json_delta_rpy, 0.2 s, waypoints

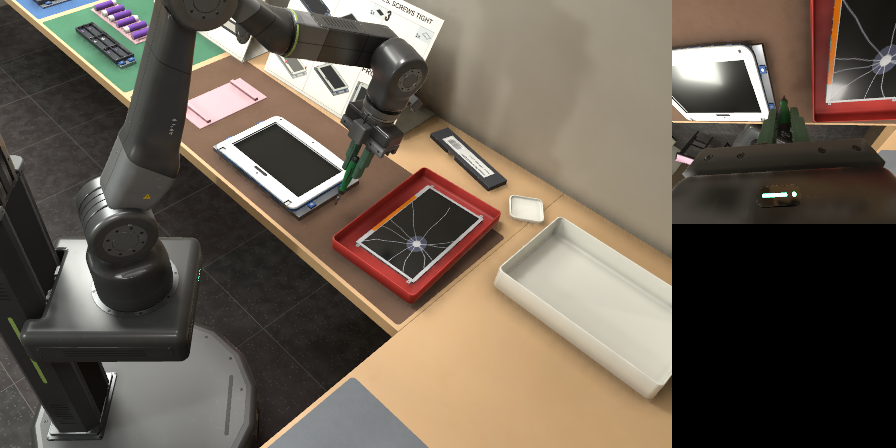R 482 136 114, -29 -6 -95, 63 -76 -14, 17. Base. Camera 370 -765 900, 7 69 -72, 100 -4 5

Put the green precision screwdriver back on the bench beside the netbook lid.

{"arm": {"position": {"x": -11.0, "y": -4.9, "z": -7.7}, "rotation": {"roll": -9.3, "pitch": 1.5, "yaw": 1.0}, "grip": 0.15}}
